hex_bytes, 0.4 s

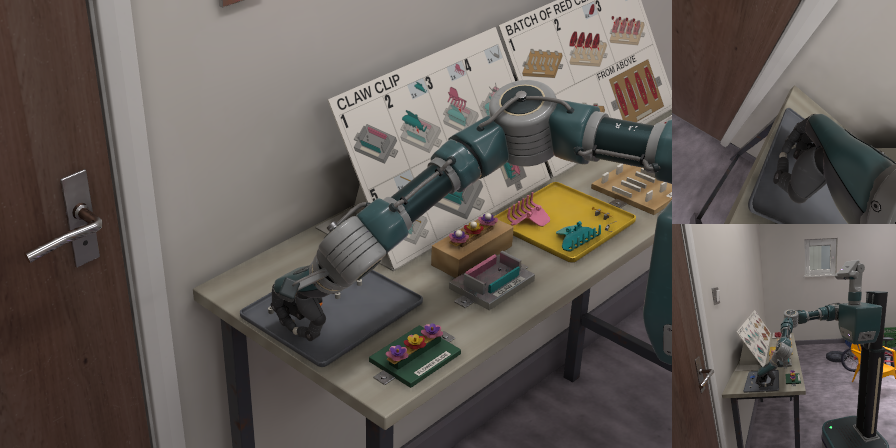R -79 1040 1343, -1 100 0, -69 -1 73, 0, tips 17 35 106, 19 56 108, 6 44 69, -10 41 61, -21 40 55. Camera 1056, -1 53 85, 100 2 0

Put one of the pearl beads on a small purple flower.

7FD8037D2800800800FFA800800800800800800800800800800800800800800800
